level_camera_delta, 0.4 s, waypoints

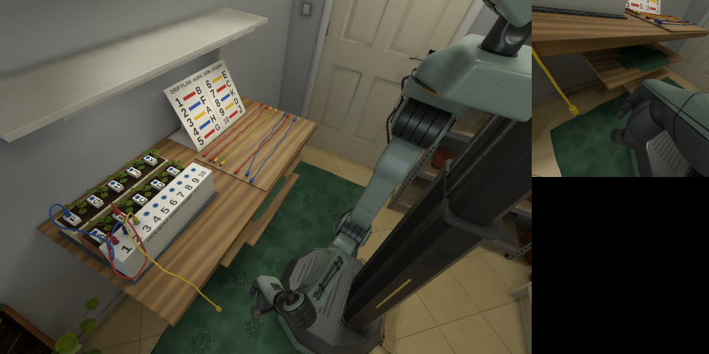R 36 927 300, -35 93 -13, -11 10 99, 14, tips 19 33 149, 21 80 150, 8 52 89, -14 48 80. Base. Camera 1613, 6 72 69, 100 -9 0

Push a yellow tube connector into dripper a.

R405518489509488508500t500500500i500499500m500500501r500500500
